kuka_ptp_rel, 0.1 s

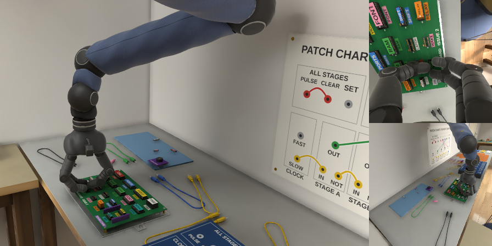R joints 77 45 -114 127 -69 -27 48, 476 -207 26, 0 0 -100, -53 85 0, 0, tips 0 -12 159, 15 12 160, -15 8 158. Torso joints 840. Camera -346 -635 507, 94 18 -30, 20 -98 4

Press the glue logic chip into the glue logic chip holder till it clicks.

GRIP(2.8)
SET_thumb({thumb_x 0.0, thumb_y -1.1, thumb_z 0.1})
SET_index({index_x 0.0, index_y 2.0, index_z 0.0})
SET_middle({middle_x 0.0, middle_y 2.7, middle_z 0.0})
